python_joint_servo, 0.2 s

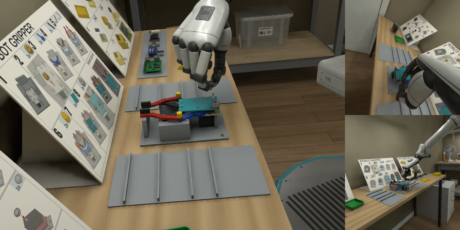R joints 15 6 121 40 45 -101, 576 -10 875, 3 1 -100, 80 60 3, 3, tips 25 48 154, 26 83 157, 9 63 92, -15 60 82, -31 59 74. Torso joints 411. Camera 914 695 1255, -28 -82 -50, -93 36 -9
arm.servo_j([0.261, 0.110, 2.109, 0.701, 0.781, -1.766])
arm.gripper.move(0.003)
arm.move_thumb(0.025, 0.048, 0.154)
arm.move_index(0.026, 0.083, 0.157)
arm.move_middle(0.009, 0.063, 0.092)
arm.move_ring(-0.015, 0.060, 0.082)
arm.move_little(-0.031, 0.059, 0.074)
torso.move(0.411)

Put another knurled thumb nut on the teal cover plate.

arm.servo_j([0.218, 0.106, 2.107, 0.716, 0.738, -1.702])
arm.gripper.move(0.000)
arm.move_thumb(0.025, 0.051, 0.153)
arm.move_index(0.026, 0.079, 0.156)
arm.move_ring(-0.015, 0.059, 0.082)
arm.move_little(-0.030, 0.058, 0.075)
